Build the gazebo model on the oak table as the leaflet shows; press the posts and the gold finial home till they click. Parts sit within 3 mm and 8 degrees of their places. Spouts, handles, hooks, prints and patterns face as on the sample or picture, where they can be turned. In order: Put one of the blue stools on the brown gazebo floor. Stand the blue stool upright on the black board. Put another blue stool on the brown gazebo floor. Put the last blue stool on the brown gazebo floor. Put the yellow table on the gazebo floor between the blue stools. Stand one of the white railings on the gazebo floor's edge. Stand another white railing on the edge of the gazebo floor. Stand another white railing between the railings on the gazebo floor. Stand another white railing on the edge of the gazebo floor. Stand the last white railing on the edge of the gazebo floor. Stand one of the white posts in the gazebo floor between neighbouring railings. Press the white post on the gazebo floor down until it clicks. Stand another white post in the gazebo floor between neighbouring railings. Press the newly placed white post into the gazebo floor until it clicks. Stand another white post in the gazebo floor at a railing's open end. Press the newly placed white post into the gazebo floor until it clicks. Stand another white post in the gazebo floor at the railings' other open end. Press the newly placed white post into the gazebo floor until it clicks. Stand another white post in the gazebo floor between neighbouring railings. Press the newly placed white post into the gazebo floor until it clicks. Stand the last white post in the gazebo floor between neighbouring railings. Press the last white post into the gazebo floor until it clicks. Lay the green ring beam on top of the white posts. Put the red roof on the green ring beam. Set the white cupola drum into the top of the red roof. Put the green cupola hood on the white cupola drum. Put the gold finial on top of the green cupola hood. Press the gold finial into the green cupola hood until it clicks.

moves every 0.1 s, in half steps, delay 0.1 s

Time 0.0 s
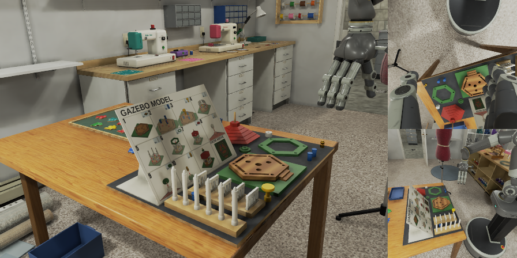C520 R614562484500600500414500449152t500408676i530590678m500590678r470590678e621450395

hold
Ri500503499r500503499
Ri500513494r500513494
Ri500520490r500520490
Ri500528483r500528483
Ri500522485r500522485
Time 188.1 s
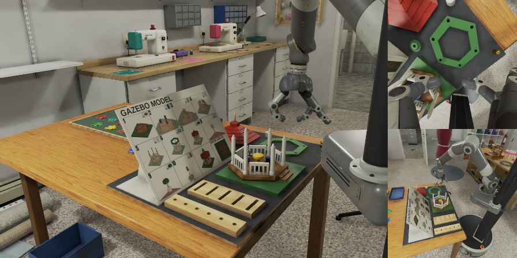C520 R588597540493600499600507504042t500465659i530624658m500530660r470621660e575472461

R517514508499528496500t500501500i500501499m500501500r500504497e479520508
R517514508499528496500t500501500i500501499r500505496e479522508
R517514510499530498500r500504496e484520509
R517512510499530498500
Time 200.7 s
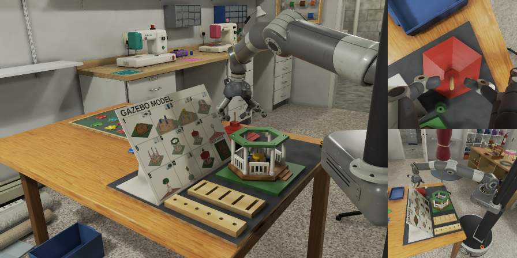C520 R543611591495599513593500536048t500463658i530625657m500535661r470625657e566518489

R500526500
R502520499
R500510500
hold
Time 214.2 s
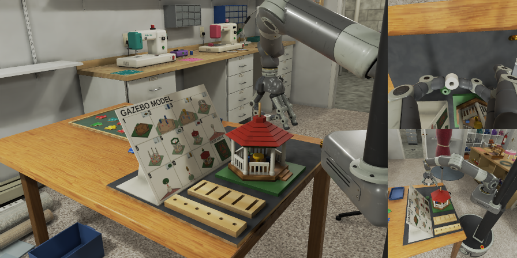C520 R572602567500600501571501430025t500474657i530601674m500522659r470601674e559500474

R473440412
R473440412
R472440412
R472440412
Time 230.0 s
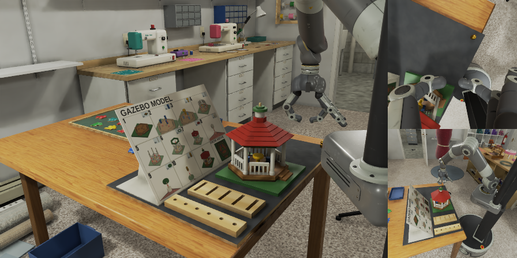C520 R603599539499600499594500465025t500475658i530623658m500523660r470624658e573475463

R577556553
R572554551
R562552543
R543546529e518542543
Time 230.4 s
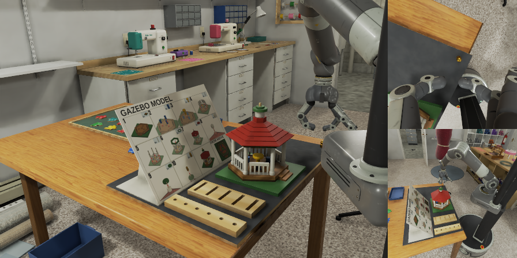C520 R618610549500600499594500466025t500475658i530623658m500523660r470624658e580486480

R521536515
R504524505
hold
hold
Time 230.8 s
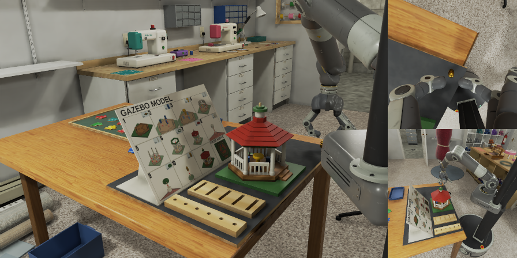C520 R625620555500600499594500466025t500475658i530623658m500523660r470624658e583494487

hold
hold
R498510501
R500522500
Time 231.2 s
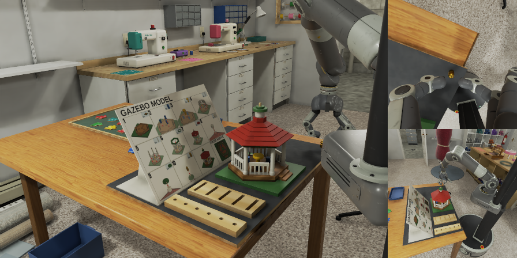C520 R625620555500600500594500465025t500475658i530623658m500523660r470624658e583494487

R501530502
R501532502
R500528500
R498522501
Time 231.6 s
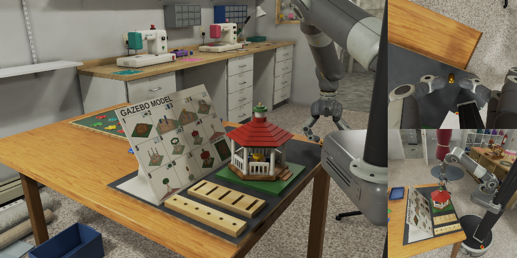C520 R625626555500600500594500465025t500475658i530623658m500523660r470624658e583497489

R500512500
hold
hold
Rt500504500i500502498m500496500
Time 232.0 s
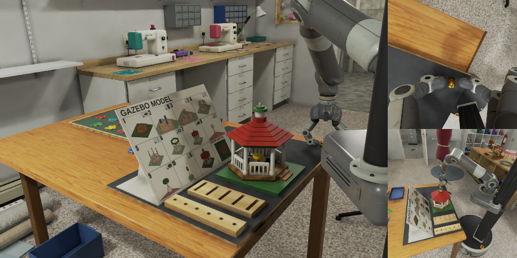C520 R625629555500600500594500465025t500475658i530623658m500523660r470624658e583499490

Rt500505500m500495500
hold
Rt500504500i500502498m500495500
Rt500503500m500495500
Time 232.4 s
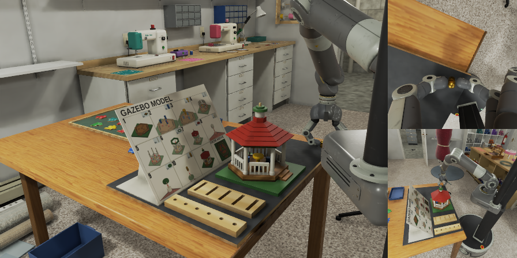C520 R625629555500600500594500465016t500479658i530622659m500518660r470624658e583499490

Rt500503499m500495500
Rt500499499m500499500
Rt500501498i500501499m500497498r500499501
Ri500497502r500495504
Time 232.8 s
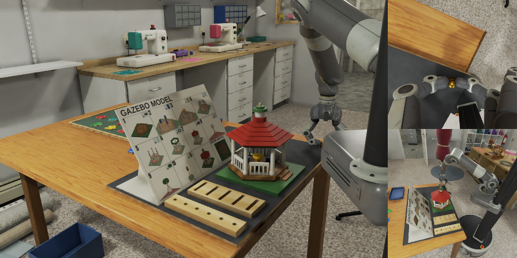C520 R625629555500600500594500465012t500480658i530622660m500516660r470624658e583499490

Rt500503499i500495504m500496498r500493505
Ri500496503r500494505
Ri500499501r500492506
Rr500492506
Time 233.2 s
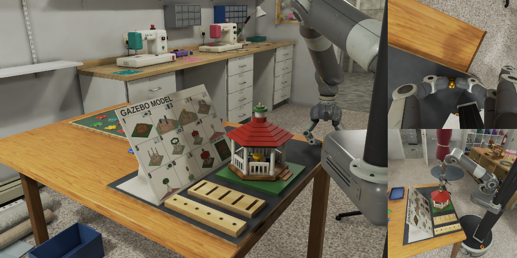C520 R625629555500600500594500465011t500481657i530613667m500515660r470617663e583499490

R500498500r500495503
R499486498i500501499r500497502
R495472495r500497502
R477458484r500496502
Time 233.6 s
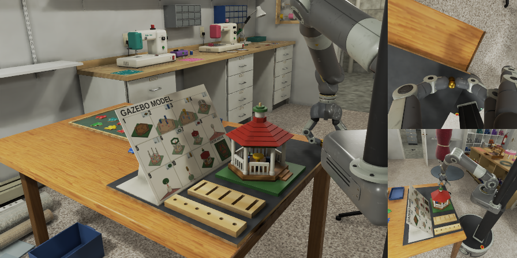C520 R625627555500600500594500465011t500481657i530614666m500515660r470610668e583498490

R457446472i500498501r500497501
R441438460499500498500i500497502r500498501
R433436452i500496503r500499501
R428436449498500499500i500496503
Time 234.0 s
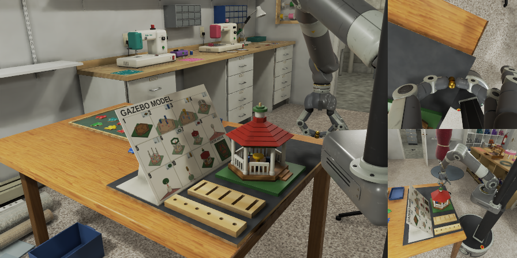C520 R615615548500600501594500465011t500481657i530612667m500515660r470606670e578488480

R428436451
R428436451498500499500i500500499
R430436451
R428436451498500499500i500500499
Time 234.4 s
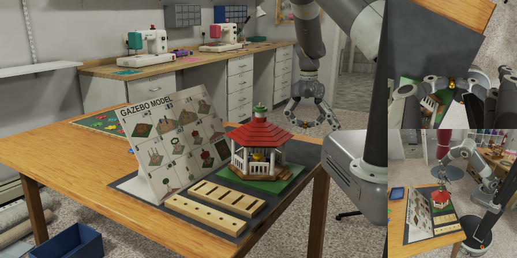C520 R599601537501600500594499465011t500481657i530608669m500515660r470605671e570477463

R428438451i500496502e480468420
R428438451498500499500
R428436451497500497500
R428434451
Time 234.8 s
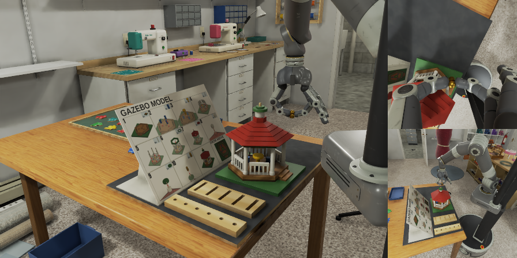C520 R583587526502600500594498465011t500481657i530606670m500515660r470605671e567468445

R428436451
R428436451
R428436451498500499500
R431438453
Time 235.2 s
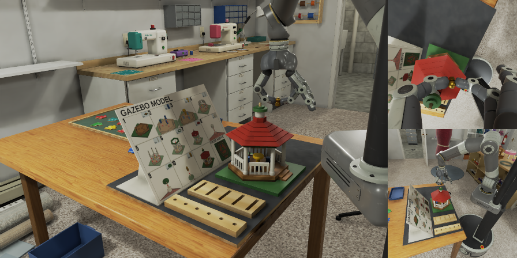C520 R568572515503600499594497465011t500481657i530605671m500515660r470605671e568462428

R436444457
R449458466498500499500
R464478475
R477500486
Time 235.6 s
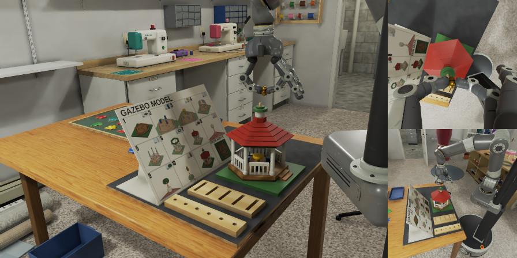C520 R555562507505600499594495465011t500481657i530605671m500515660r470605671e571458418

R493516496
R500514500
R500506500
hold
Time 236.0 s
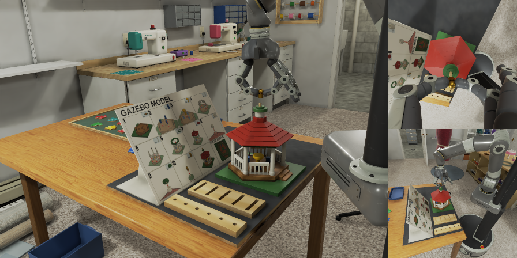C520 R553564505505600498594495465011t500481657i530605671m500515660r470605671e570459417

hold
R501510502
R501518502
R499520502
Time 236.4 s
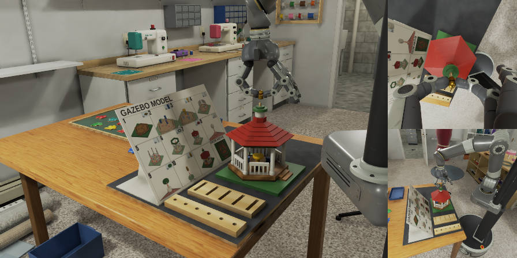C520 R553566505505600498594495465011t500481657i530605671m500515660r470605671e570459417

R498520501
R500518500
R502514499
R502508499
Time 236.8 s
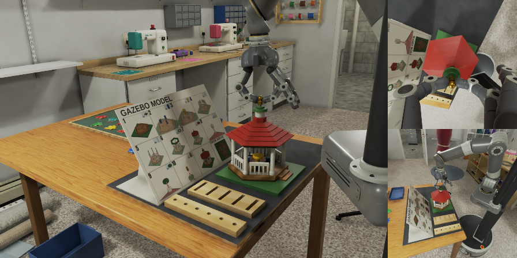C520 R553570506505600498594495465011t500481657i530605671m500515660r470605671e567461418

R500502500
hold
hold
R500500500499500498500t500501500
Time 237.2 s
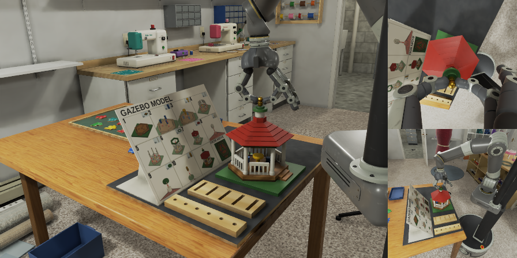C520 R553570506505600498594495465011t500481657i530605671m500515660r470605671e567461418

Rm500499499
Rt500499500m500501500
Rt500498500m500502500
Rt500496500m500503500
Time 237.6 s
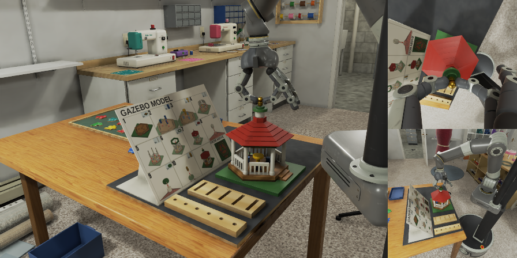C520 R553570506505600498593494465012t500480658i530605671m500516660r470605671e566461418

Rt500496500m500503500
Rt500498500i500501499m500503500r500501499
Ri500510494m500503500r500510493
Rt500497500i500513492m500504500r500514490
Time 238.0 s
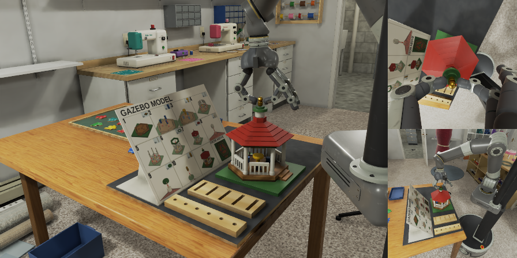C520 R553570506505600498594494465019t500477658i530606670m500519660r470606671e566461418

R500494500t500489501i500512492m500512500r500514490
R500488500t500484505i500510492m500519509r500510492
R502484499t500481514i500507494m500518516r500506495
R502480499t500483517i500505496r500504497
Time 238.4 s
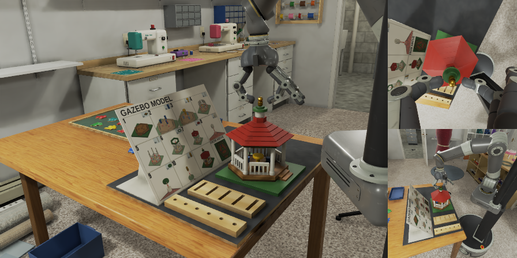C520 R553569506505600498594494465045t500466661i530621660m500534665r470621660e567461418

R500472500i500503498m500509509
R500466500r500501499
R502466499
R506470498
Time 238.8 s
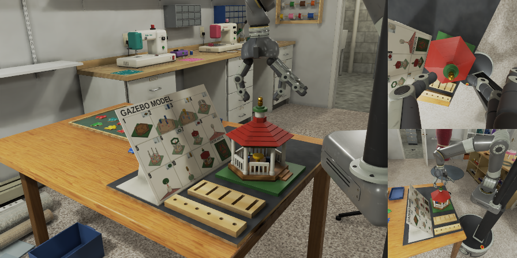C520 R553562506505600498594494465072t500451676i530624658m500546677r470624658e570459417

R507478496501500502500r500503497
R511484495t500500499i500502498
R519488493501500502500
R523494492501500504500
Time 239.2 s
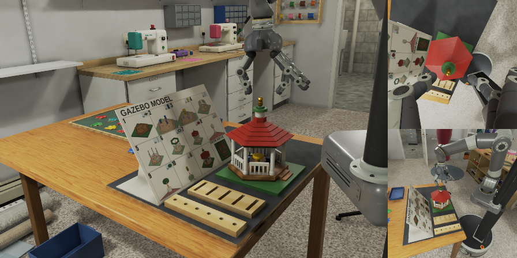C520 R555558505504600499594496465072t500451676i530623658m500547678r470622660e574457415

R528500488501500504500r500504496
R532504487501500504500
R526504491
R519502493501500502500r500503497
